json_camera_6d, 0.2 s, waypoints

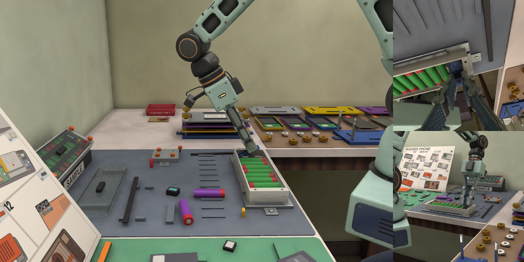R 134 31 785, 50 82 26, -1 -30 96, 14. Base. Camera 1146, 0 -95 -30
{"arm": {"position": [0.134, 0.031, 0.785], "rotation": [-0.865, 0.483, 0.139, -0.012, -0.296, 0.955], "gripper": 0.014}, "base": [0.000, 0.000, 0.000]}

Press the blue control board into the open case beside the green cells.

{"arm": {"position": [0.134, 0.032, 0.785], "rotation": [-0.865, 0.482, 0.138, -0.013, -0.296, 0.955], "gripper": 0.008}, "base": [0.000, 0.000, 0.000]}
